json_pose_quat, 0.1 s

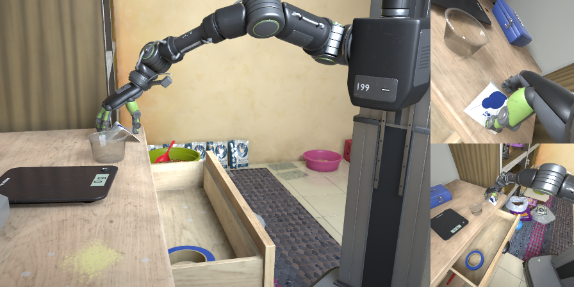R 528 -496 186, -2 -7 -100, 92 -39 1, 70, tips 16 7 113, 25 93 112, 7 93 114, -11 93 111, -28 92 94. Camera 1149 438 473, -70 -66 -28, -69 73 0
{"arm": {"position": [0.528, -0.496, 0.186], "rotation": [0.023, 0.833, 0.551, -0.030], "gripper": 0.070, "thumb": [0.016, 0.007, 0.113], "index": [0.025, 0.093, 0.112], "middle": [0.007, 0.093, 0.114], "ring": [-0.011, 0.093, 0.111], "little": [-0.028, 0.092, 0.094]}}

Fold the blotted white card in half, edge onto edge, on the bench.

{"arm": {"position": [0.528, -0.496, 0.194], "gripper": 0.071, "thumb": [0.016, 0.005, 0.113], "index": [0.025, 0.094, 0.111], "middle": [0.007, 0.095, 0.114], "ring": [-0.011, 0.095, 0.111], "little": [-0.028, 0.093, 0.093]}}
